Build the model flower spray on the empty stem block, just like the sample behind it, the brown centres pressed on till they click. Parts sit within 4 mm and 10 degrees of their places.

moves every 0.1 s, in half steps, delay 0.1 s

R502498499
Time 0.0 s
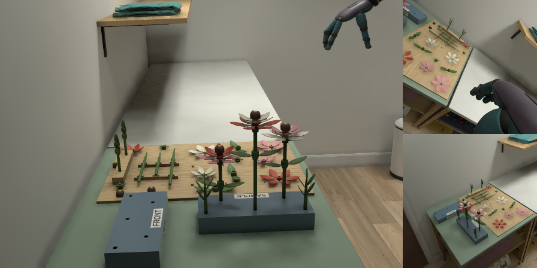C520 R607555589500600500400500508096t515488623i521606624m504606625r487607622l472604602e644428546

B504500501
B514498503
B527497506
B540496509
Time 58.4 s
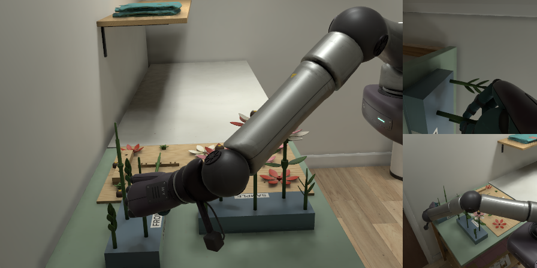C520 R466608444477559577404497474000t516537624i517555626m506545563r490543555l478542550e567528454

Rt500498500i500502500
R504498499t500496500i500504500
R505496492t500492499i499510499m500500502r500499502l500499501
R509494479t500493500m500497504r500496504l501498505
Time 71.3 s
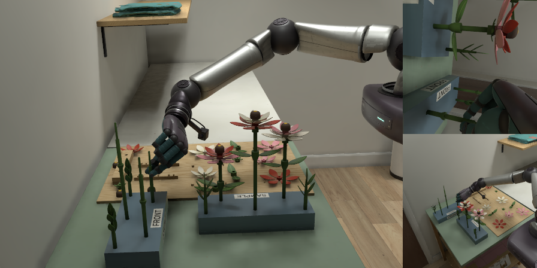C520 R467603481432558455550492414000t515536625i516556627m507545563r490543555l478542550e556544573

R511496506t501490500i499511499m500500502r500499502l500499501
R519490512t500487500i499514499m500500504r500498506l500498505
R526474518500502494500t500493499i499511499m500499504r500499504l500499504
R528460523501506487500i499505500m500499507r500497504l501498504
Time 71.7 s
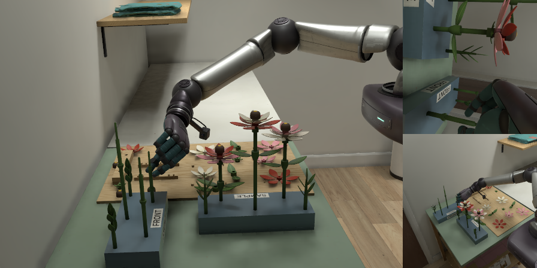C520 R469602482432558455550492414016t515525625i515566625m507545566r490541559l478540553e558542576

R525462527503514469500t500501500m499500504r500499505l501499504
R519474527504522455500i500499500m499501504l501499504
R513486527506526444500m500500502
R510492526507528440500m500500502r500500502l500500502
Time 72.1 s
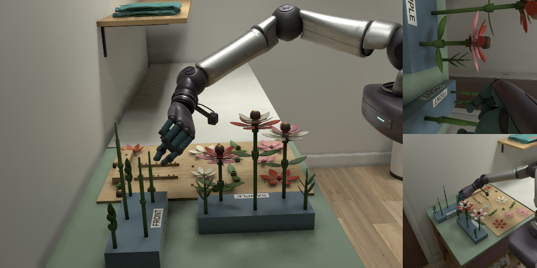C520 R473597487441571462540485410017t515525625i515569625m506544571r490540564l479539558e559529575

R510494526507528440500m500500502
R511494528507528440500m500500502
R511496530505528440500
R513498529507528440500
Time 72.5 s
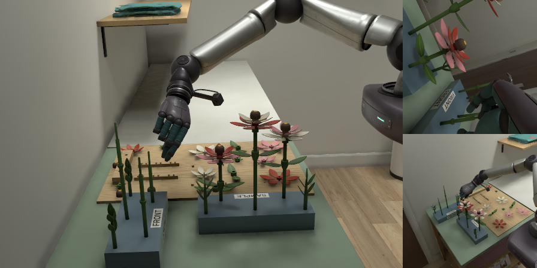C520 R476597493465590473518478404017t515525625i515569625m506544573r490540566l479539560e557519568

R516504530507528440500m500500501
R520508531507528440500
R527516532507528440500
R536526533507528440500
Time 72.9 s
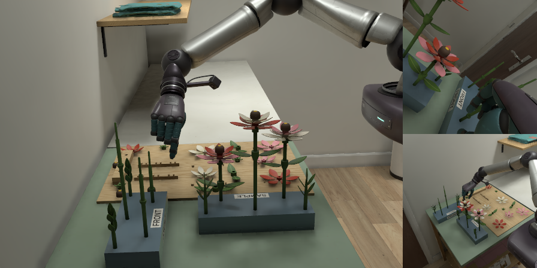C520 R479599498496598480493480402016t515525625i515569625m506544574r490540566l479539560e554515562

R552542536507528440500
R568558538505528440500
R583574537505526445500
R586580534505524451500
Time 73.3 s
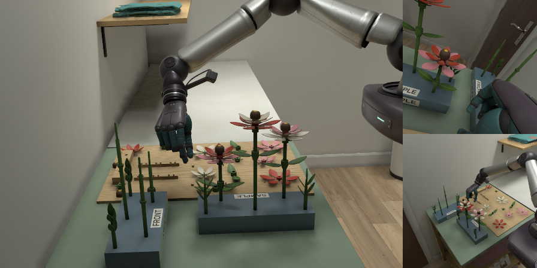C520 R490606504528594482471490405016t515525625i515569625m506544574r490540566l479539560e553517561

R570574527505516464500
R547562516504510477500
R522538507502504489500
R509518501
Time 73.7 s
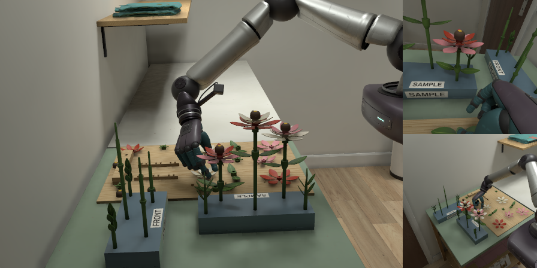C520 R501619509545587480461500408016t515525625i515569625m506544574r490540566l479539560e553521563

hold
hold
hold
R502514499
R502530499
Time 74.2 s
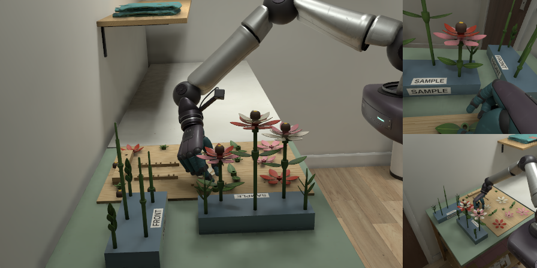C520 R502620509546586481461500408016t515525625i515569625m506544574r490540566l479539560e553522563

R502542499
R500538500
R500524500
hold
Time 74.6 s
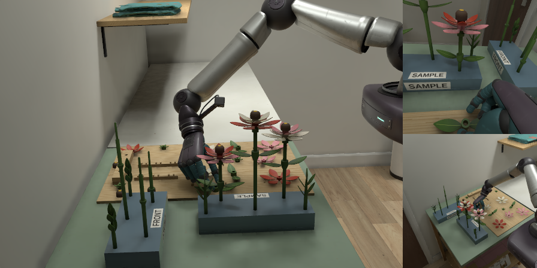C520 R502626509546586480461500408016t515525625i515569625m506544574r490540566l479539560e551527563

hold
hold
Rt499507500i500494500
Rt500506500
Rt500507499i501495499m500500499r500501499l500500499
